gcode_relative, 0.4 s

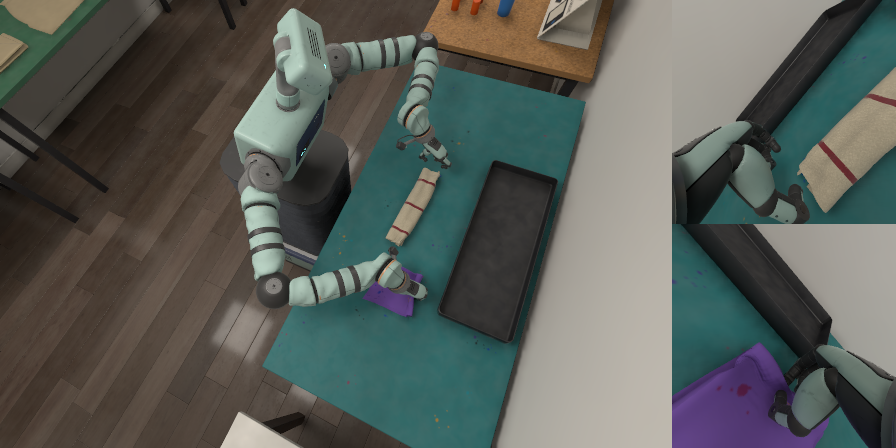R 596 -291 9, -4 0 -100, 100 4 -4, 0, tips 14 30 89, 16 43 92, 5 36 55. L 506 124 72, 0 0 -100, -100 8 0, 31, tips 13 -10 91, 13 -69 92, 5 -37 62. Base. Camera 599 -579 1117, -26 33 -91, 90 43 -10

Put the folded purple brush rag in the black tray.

T1 G91 G1 X11.5 Y0.6 Z-0.9 A-0.2 B1.2 C0.0 S0.0
T1 M100 (middle) 0.0 0.5 -1.4
T2 G91 G1 X0.0 Y0.0 Z0.0 A0.0 B0.0 C0.0 S30.5
